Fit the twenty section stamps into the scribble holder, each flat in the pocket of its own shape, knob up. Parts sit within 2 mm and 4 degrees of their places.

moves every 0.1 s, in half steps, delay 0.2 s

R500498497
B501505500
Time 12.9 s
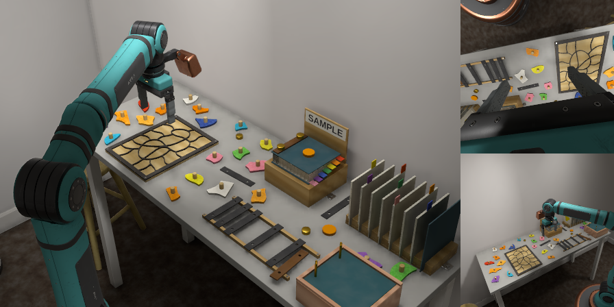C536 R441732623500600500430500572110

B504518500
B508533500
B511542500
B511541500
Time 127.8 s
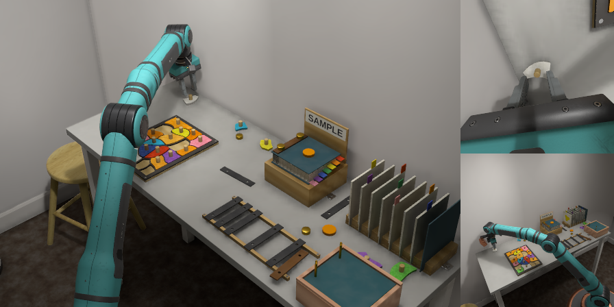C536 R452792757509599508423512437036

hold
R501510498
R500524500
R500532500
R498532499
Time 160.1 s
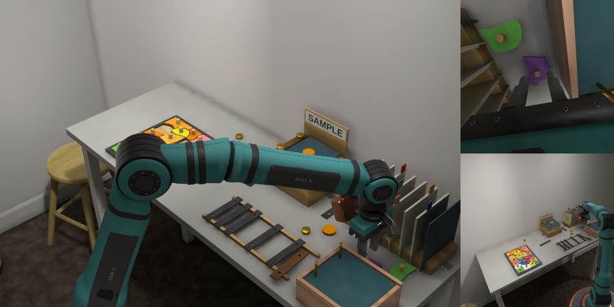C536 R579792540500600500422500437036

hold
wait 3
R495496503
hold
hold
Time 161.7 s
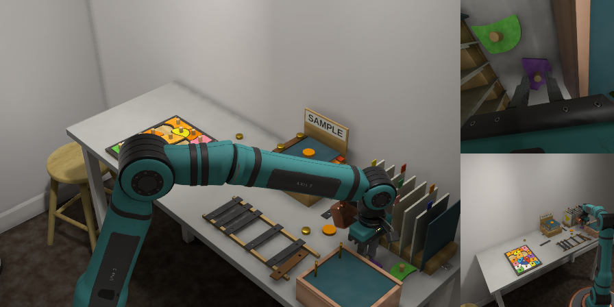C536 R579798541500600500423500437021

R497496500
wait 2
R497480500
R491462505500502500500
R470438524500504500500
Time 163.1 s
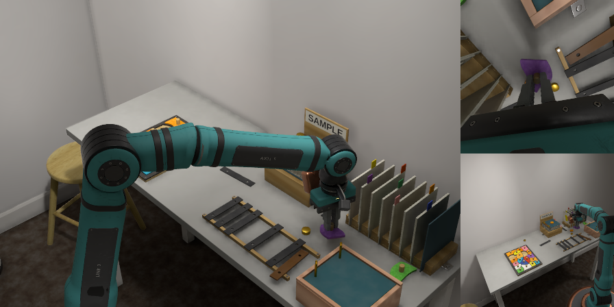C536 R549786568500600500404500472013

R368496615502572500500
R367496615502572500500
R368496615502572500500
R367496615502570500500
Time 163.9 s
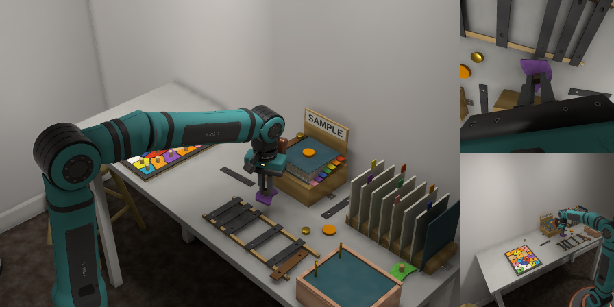C536 R508786605500600499413501549013

R381496626503572501500
R388496632503572500500
R393496637501572501500
R395496642502570501500
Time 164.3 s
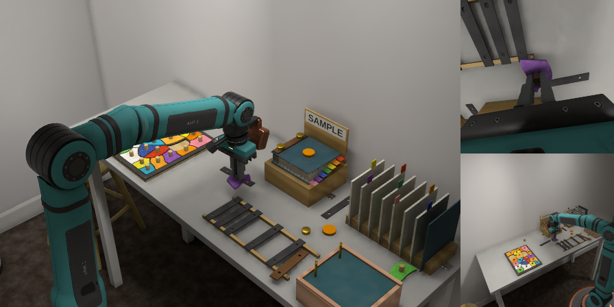C536 R492785622500600500435500576013

R397498643502570501500
R399498643502570501500
R398498641502572501500
R398496641502572501500
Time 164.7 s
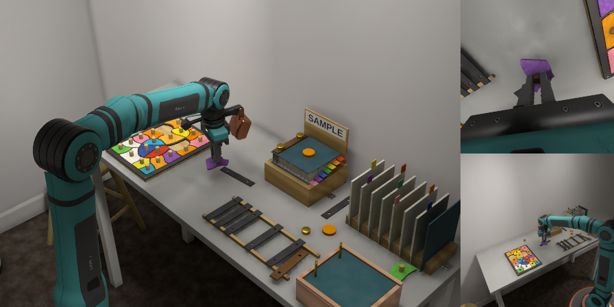C536 R475785645500600500468500595013

R398496643500572500500
R398496643500572502500
R399496642500570502500
R399498641502568502500
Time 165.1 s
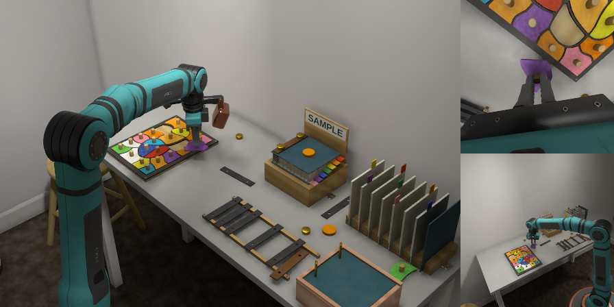C536 R459785668501600499508500600013

R399498640502566502500
R403502637502556501500
R408510629501544502500
R426528604501528502500
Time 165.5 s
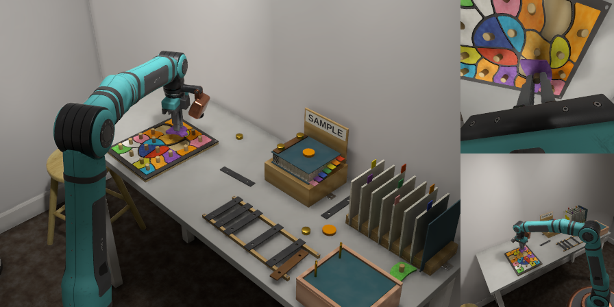C536 R441785693500600500546500589013

R444544577
R468546543
R484540520
R496524505
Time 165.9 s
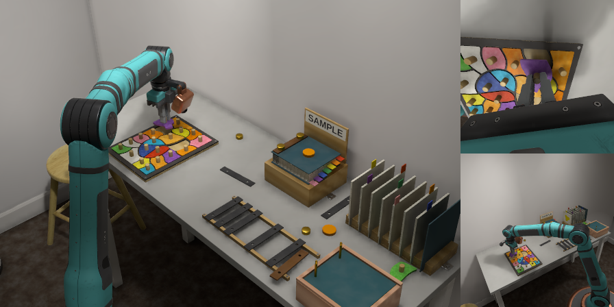C536 R433791705500600500554500584013

hold
hold
hold
hold
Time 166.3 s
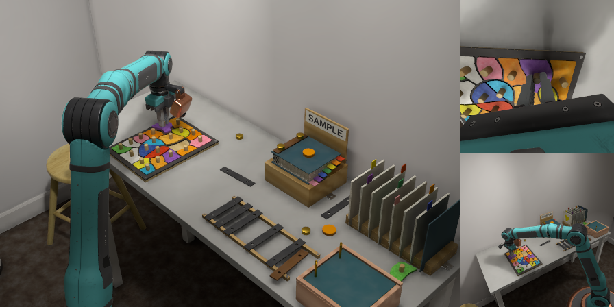C536 R432794706500600500554500584013

hold
hold
R502496496
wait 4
R500500496
R500504496500502500500
R500508496
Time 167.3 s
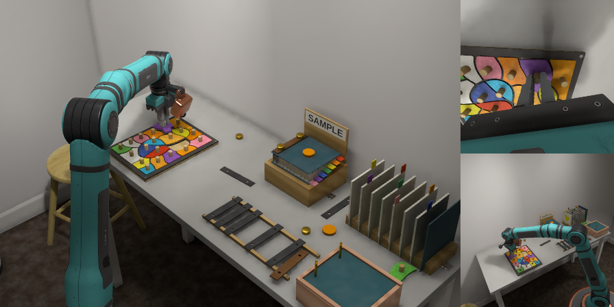C536 R433794706500600500554500584013

R500510496
R501508497
R501506497
R501504497
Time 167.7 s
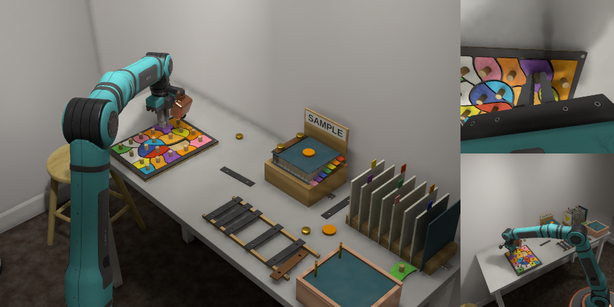C536 R432796705500600500555500584013

hold
hold
R501498497500500500514
hold
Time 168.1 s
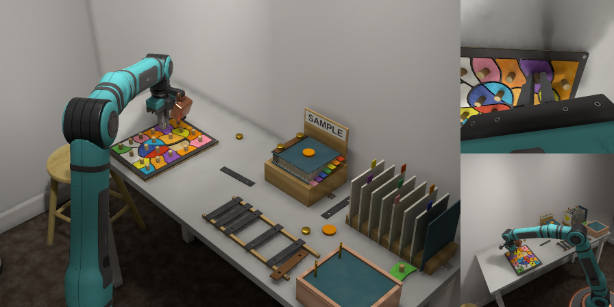C536 R432797705500600500555500584013

hold
hold
R498494497
R499480496
R507464488
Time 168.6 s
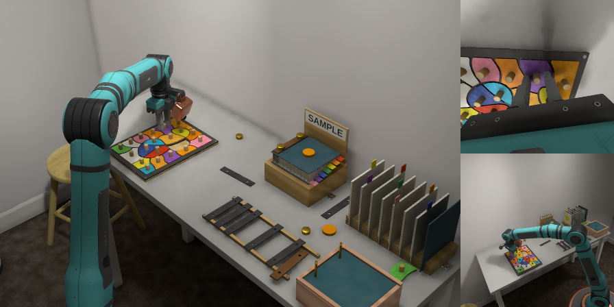C536 R433797705500600500555500584027

R527448461
R551444428
R575454396502502499500
R590470374502504499540
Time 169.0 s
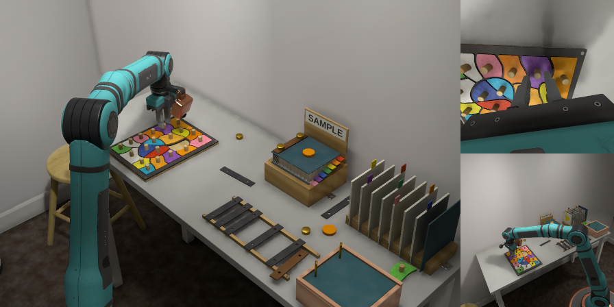C536 R436791701500600500555500584027

R599486363501504497540
R602494360501506497535
R603496359501506497500
R604498359502506499500
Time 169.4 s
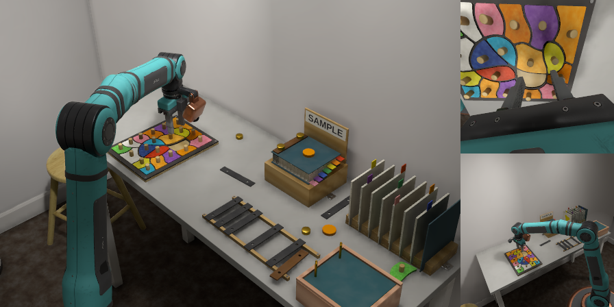C536 R451787681500600501556499583073

R603498357502506499500
R603498358500506497500
R603496359500506497500
R605496359500506497500
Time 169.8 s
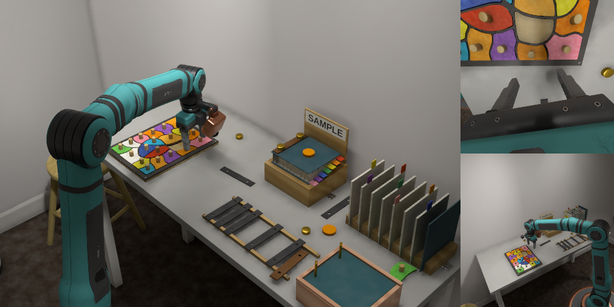C536 R468787658501600502559498581073

R603496358500506497500
R605498357500506497500
R605498358500506497500
R605498359500506497500
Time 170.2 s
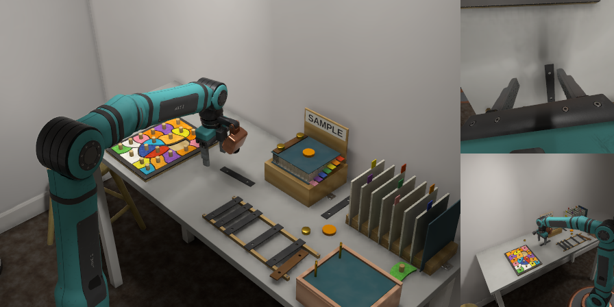C536 R484787636501600503562497579073

R607498361500506497500
R609498365500508497500
R616498370500508497500
R621498374500506497500
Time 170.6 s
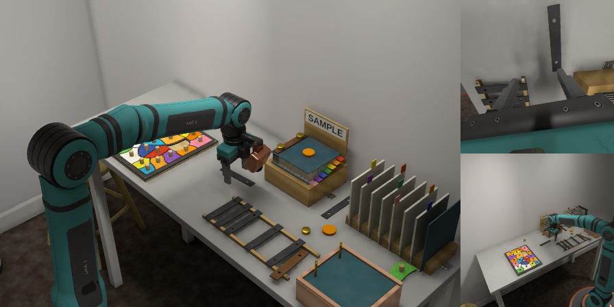C536 R499787616502600504564496577073

R626498377500506497500
R629498381500506497500
R631498383500506497500
R632496383500506497500
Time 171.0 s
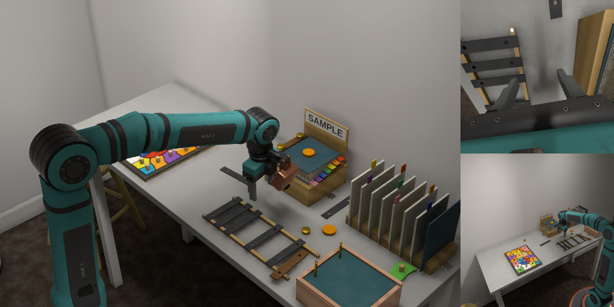C536 R518787596503600505567495574073

R632498384500506497500
R632496384500508497500
R631498383500508497500
R632498383500506497500
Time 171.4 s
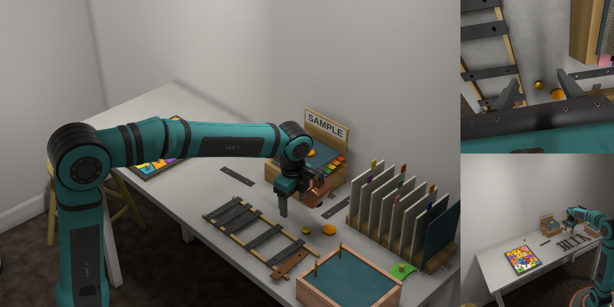C536 R539787578504600505569494572073

R632498383500506497500
R632498383500506497500
R631498385500506497500
R632498385500506497500
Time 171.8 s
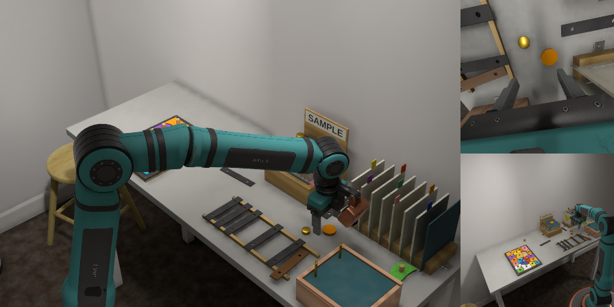C536 R560787559504600506572493569073

R628498387500506497500
R622500392
R606506407500504497500
R587512425
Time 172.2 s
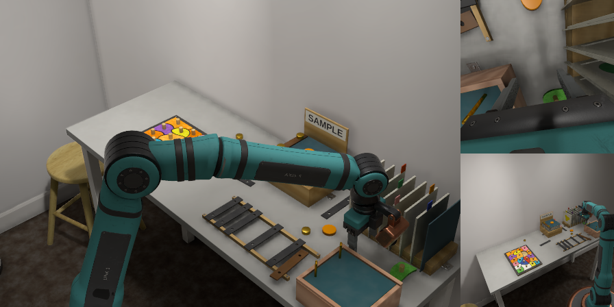C536 R581787541505600506574492567073

R555520450
R529522473
R509518489
R503508497
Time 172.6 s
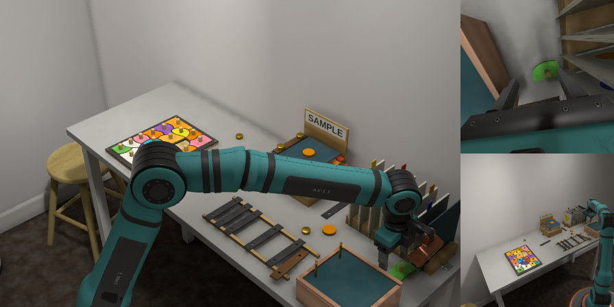C536 R594790529506600507575491566073

hold
hold
hold
hold
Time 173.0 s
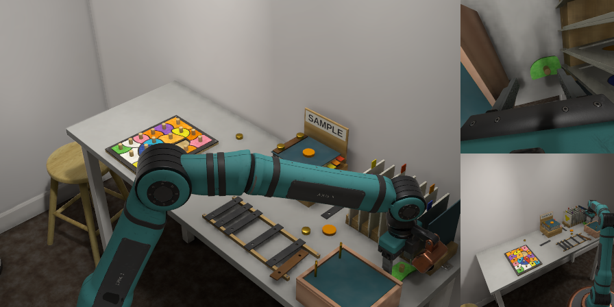C536 R595792529507600506575491566073

hold
R496496502
R495496503
hold
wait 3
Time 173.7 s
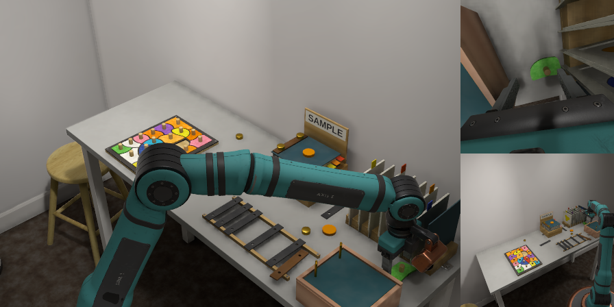C536 R595792529507600506575491566073

R497510500
R498524499
R498534499
R497534497
R497524500
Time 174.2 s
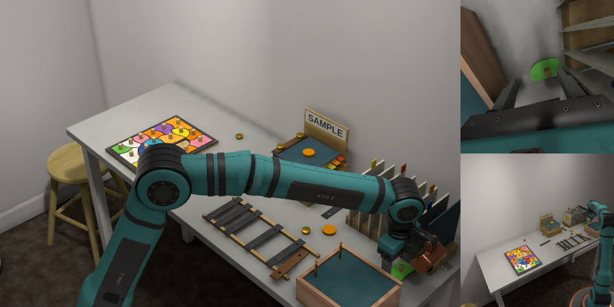C536 R595795529506600506575491566073

R497512500
R497504500
hold
R497498500498500499460
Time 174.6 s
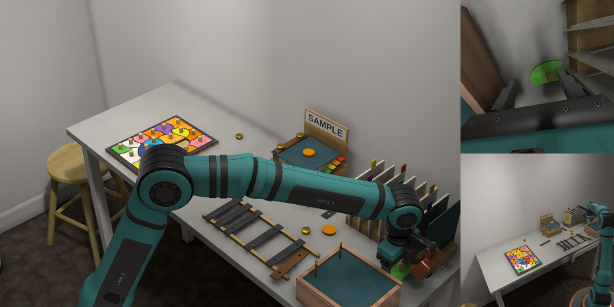C536 R595799529507600506575491566073

R497496500498500499460
R497496500500500500460
R497496500500500500477
hold
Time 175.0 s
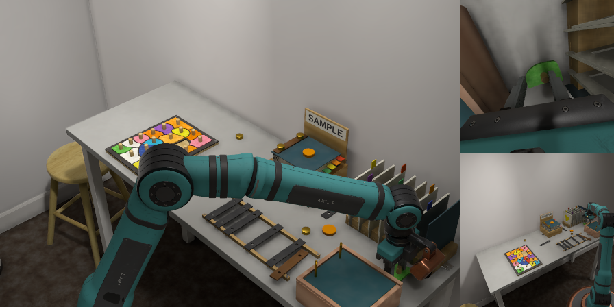C536 R595799529507600506575491566033

hold
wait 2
R498498499500500500481
hold
hold
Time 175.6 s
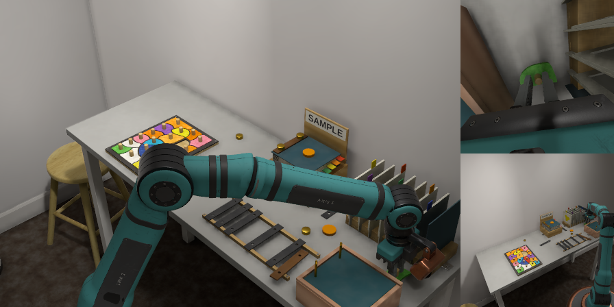C536 R595799529507600506575491566014

hold
hold
R499498502
R499494502
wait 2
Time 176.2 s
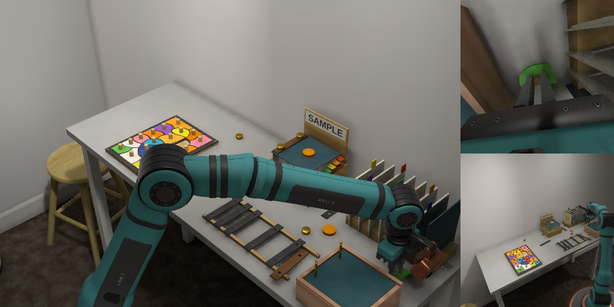C536 R595798529506600505575492566013

hold
R497478500
R497456500
R493418502500496500500
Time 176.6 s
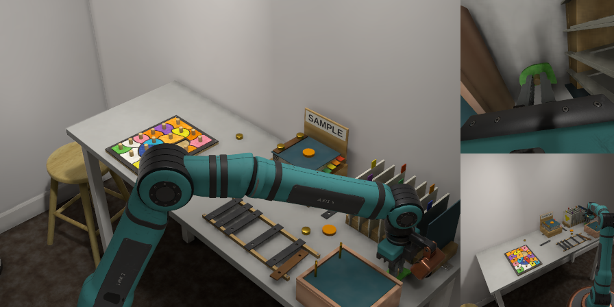C536 R595798529507600506575491566013

R482388508500490500500
R454380528500478500500
R420390549500466500500
R388424570500452500500
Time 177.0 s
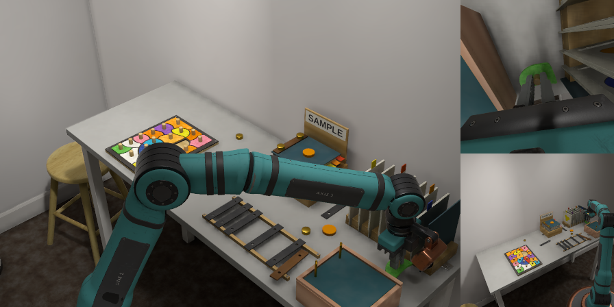C536 R593783530506600506572491569013

R367456583500440500500
R356482589498434501500
R353492593499430503500
R352496597499430503500
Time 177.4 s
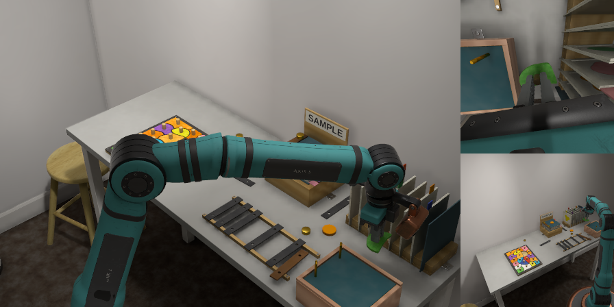C536 R574774542505600507548492587013

R356496601501430502500
R360496609501430502500
R367496616500430502500
R375496623498428502500
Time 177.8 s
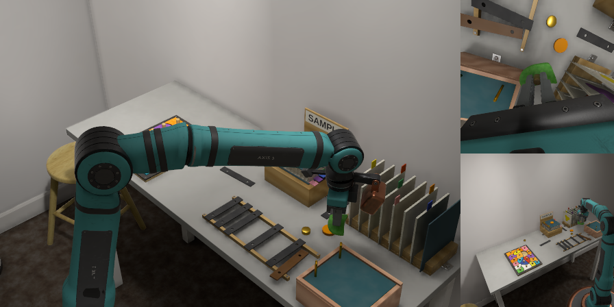C536 R551774558501600507511493599013

R382498628498428500500
R384496630500428500500
R385496633500430500500
R385496633500430500500
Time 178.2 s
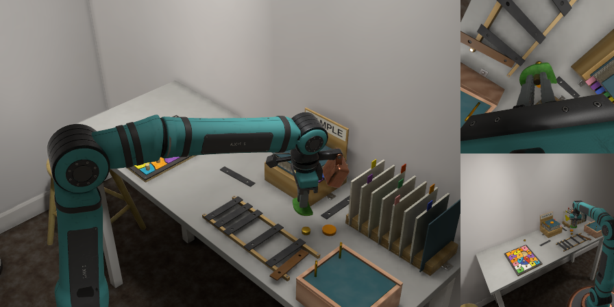C536 R534773576498600506476494597013

R387498633499430502500
R386498635499428502500
R386496633502428501500
R386496634502428501500
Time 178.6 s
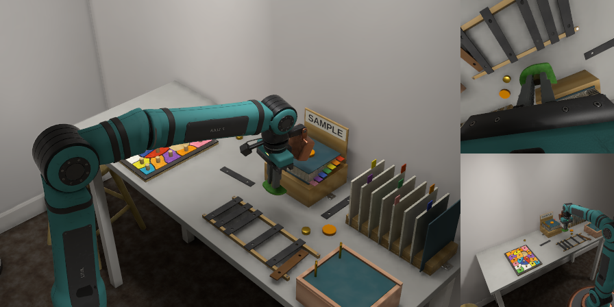C536 R516773597497600504441495581013

R387496633500430500500
R389496632500430500500
R390496634500430500500
R388496634500430500500
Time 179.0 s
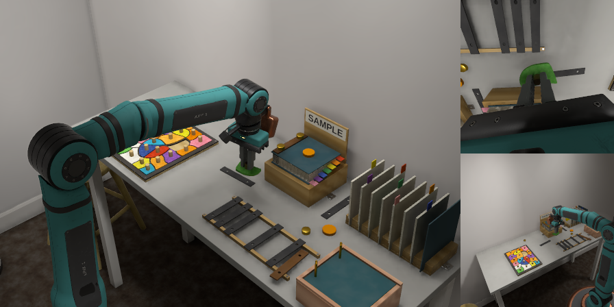C536 R498773618496600501414496551013

R387498635500430500500
R388498634500430500500
R388498634500428500500
R389496634502428500500
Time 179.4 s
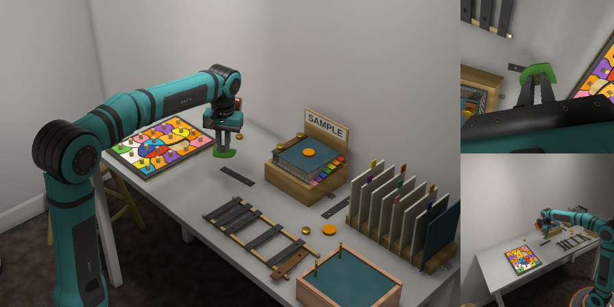C536 R478773642496600498401497510013

R390498634502428500500
R389502633502432500500
R394516629500436500500
R407548611500448500500
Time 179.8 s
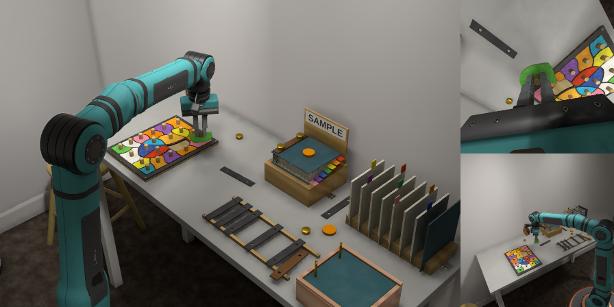C536 R463772660498600497403497475013

R427580589502460501500
R454600555502474501500
R476598530
R491578511
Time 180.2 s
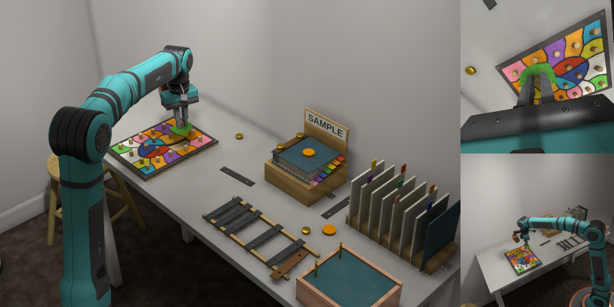C536 R448783679499600497415497447013

R496554502
R498530499
hold
hold
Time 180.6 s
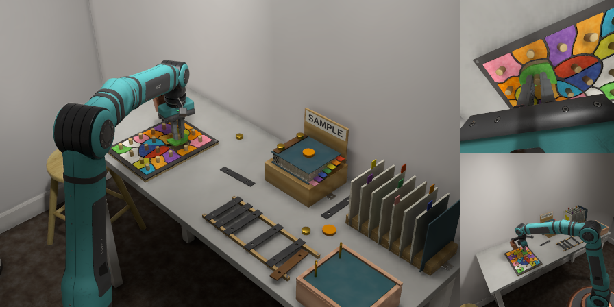C536 R447793680499600497416497445013

hold
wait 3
R503498495
hold
hold
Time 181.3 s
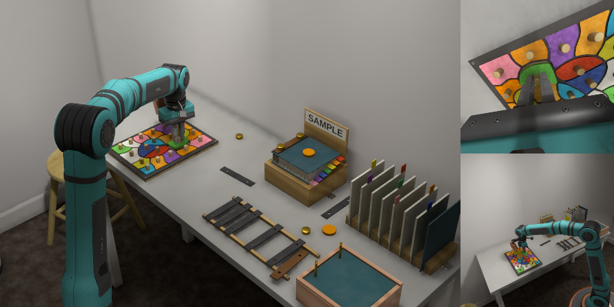C536 R447794680499600497416497445013

hold
hold
R501496498503500499500
R501496498504500498500
hold
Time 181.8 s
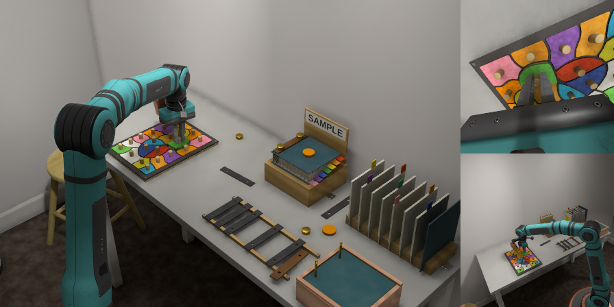C536 R447795680499600497416497445013

R499496497504500498500
R499496497504500498500
hold
hold
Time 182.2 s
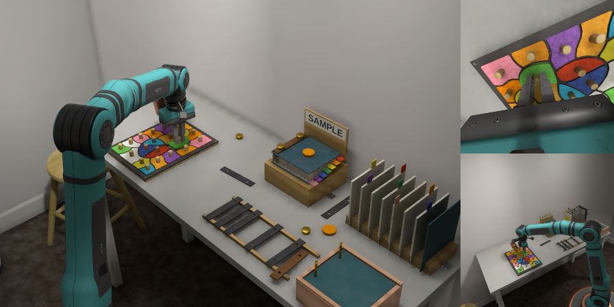C536 R447794680500600499416500445013

hold
R500500500
R500504500
R498508499
R499510497
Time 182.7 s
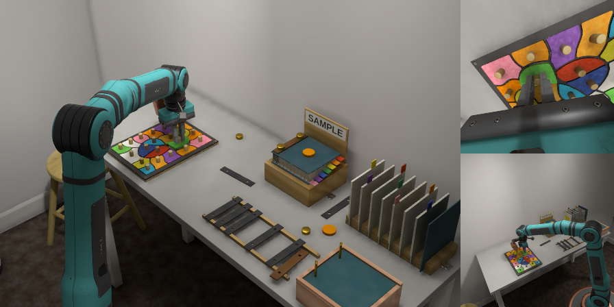C536 R447794680500600500416500445013

R499508497
R499506497
R499504497
hold
